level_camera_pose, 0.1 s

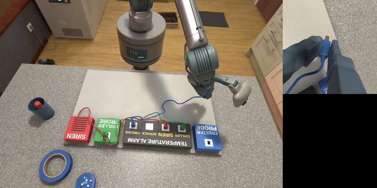R 282 557 351, 42 90 10, 72 -26 -64, 15. Base. Camera 1574, 1 85 53, 100 -1 0
R571639338542590510572474436015 B500500500

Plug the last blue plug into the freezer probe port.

R570638329531595498581473448000
